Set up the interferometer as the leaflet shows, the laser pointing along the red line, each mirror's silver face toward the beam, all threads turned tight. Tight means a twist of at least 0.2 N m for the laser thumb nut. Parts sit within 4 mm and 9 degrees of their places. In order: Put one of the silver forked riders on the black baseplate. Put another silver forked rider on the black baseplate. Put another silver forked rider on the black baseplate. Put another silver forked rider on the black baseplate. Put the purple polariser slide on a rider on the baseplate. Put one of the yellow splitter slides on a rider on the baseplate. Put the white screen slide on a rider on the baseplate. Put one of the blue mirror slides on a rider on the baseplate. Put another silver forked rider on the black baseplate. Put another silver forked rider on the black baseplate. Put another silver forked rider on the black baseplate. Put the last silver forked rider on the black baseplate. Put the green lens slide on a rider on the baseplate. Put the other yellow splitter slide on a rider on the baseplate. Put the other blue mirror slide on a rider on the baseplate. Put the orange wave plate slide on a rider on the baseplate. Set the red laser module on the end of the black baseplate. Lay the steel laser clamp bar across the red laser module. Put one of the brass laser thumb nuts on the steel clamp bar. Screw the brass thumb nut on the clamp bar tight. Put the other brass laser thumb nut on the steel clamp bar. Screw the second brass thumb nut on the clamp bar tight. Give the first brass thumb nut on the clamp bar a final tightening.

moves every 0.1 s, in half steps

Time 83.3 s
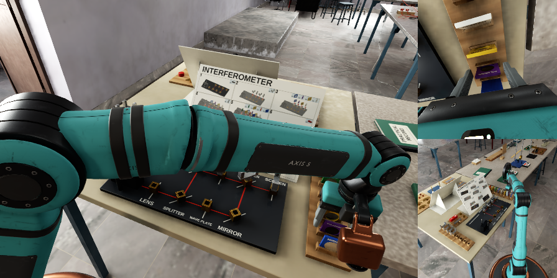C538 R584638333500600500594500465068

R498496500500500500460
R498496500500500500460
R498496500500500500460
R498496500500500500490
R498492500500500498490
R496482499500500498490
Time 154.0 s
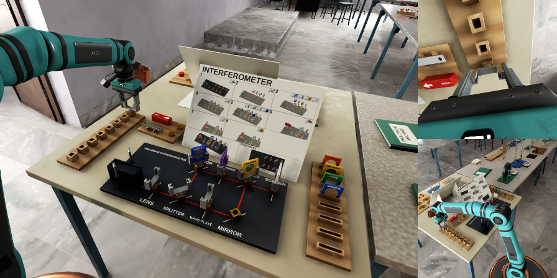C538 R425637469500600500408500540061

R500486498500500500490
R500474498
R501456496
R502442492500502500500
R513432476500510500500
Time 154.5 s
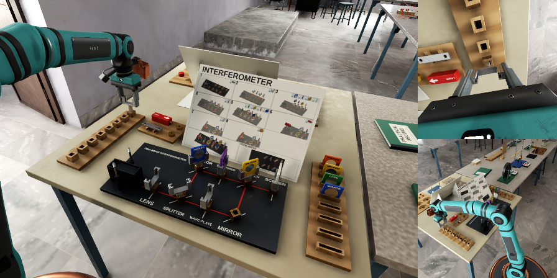C538 R425631468500600500409500540061

R530430453500522500500
R551444423500536500500
R564460399500546500500
R573476386500554500500
R576484381500556500500
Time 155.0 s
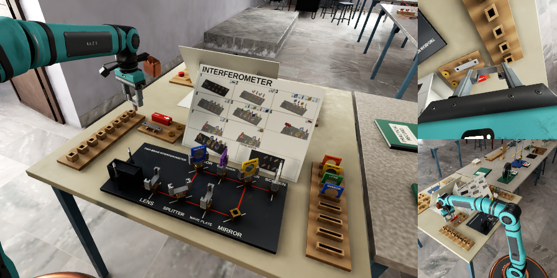C538 R436622452500600500423500564061

R578486379500558500500
R578486379498558500500
R580484380498558500500
R580484380498556500500
R580484380498558498500
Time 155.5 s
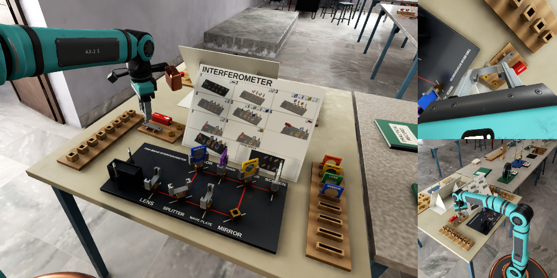C538 R453619428499600500455499590061

R582484380498558498500
R582484380498558498500
R582484380500558500500
R584484382500558500500
R584482382498558500500
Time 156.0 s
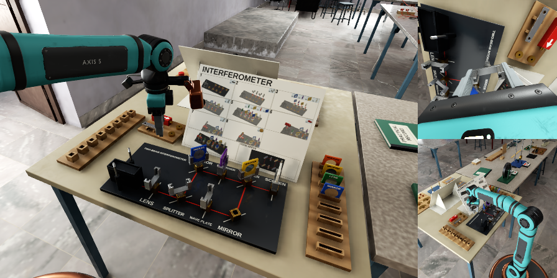C538 R470616404499600501496499600061

R585484385498558500500
R587486385498558498500
R589486386498560498500
R591488388498560498500
R592490390498560500500
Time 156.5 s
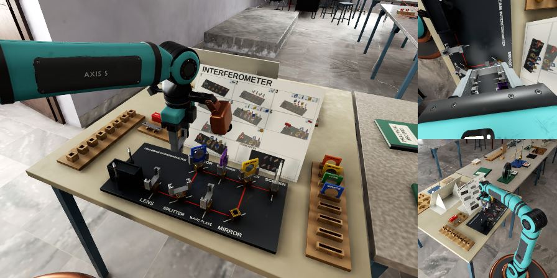C538 R488614382500600501537499593061

R594494391498558500500
R598498392498558500500
R600504394498560500500
R601510396498560500500
R600518400498560500500
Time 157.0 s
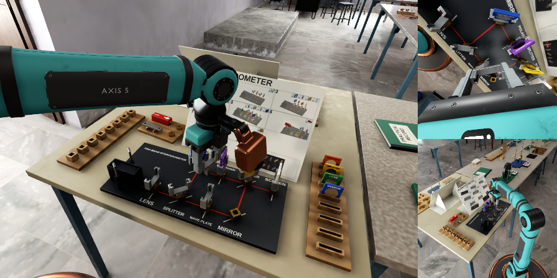C538 R508615361499600501572500570061

R599528404498558500500
R594540409498556498500
R576554428498544498500
R553562450498532498500
R528556473
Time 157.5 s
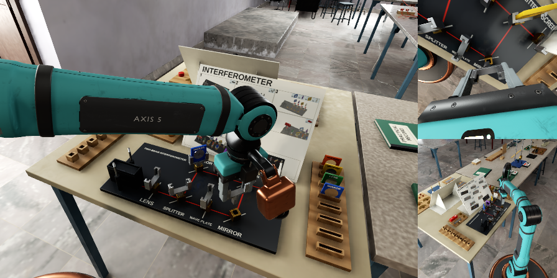C538 R524624346500600501590500543061

R511542486498508500500
R503522495
R498510498
hold
R498498502
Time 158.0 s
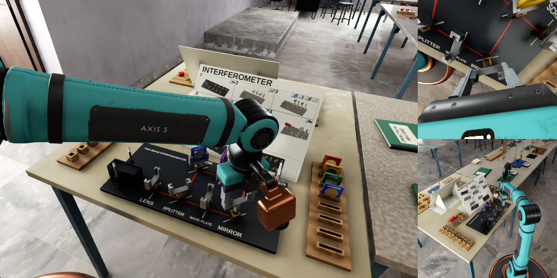C538 R525629345500600500591500541061

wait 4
R496498501
hold
hold
R496496501
hold
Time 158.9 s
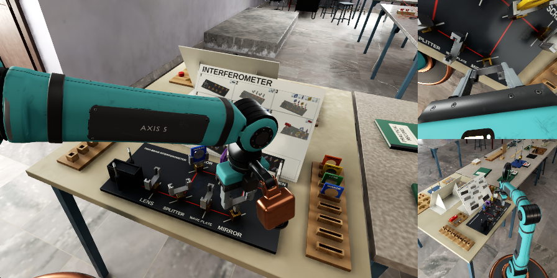C538 R525629345500600500591500541061

hold
R496502499
R496508499
R496514499
R498516500
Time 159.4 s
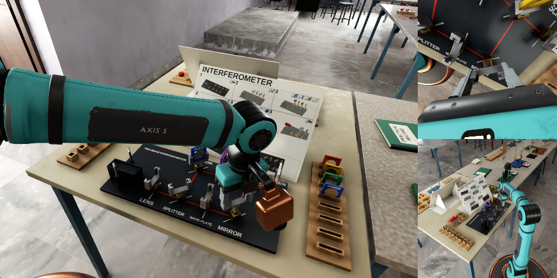C538 R525631345500600500591500541061

R498520500
R498524500
R496528499
R498528500
R498518500
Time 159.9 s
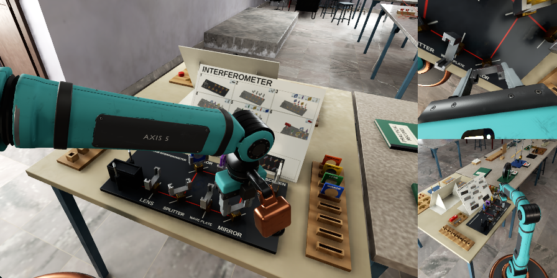C538 R525636345500600500591500541061

R498508500
hold
hold
R498502500500500500517
hold
hold
